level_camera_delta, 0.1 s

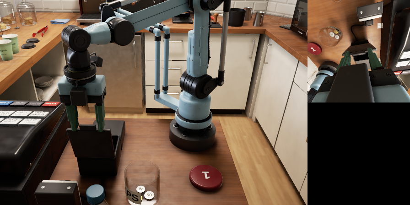R -160 370 545, 0 100 0, -100 0 2, 54. Camera 568, 0 49 87, 100 0 0

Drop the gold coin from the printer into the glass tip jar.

R500498515500500500500
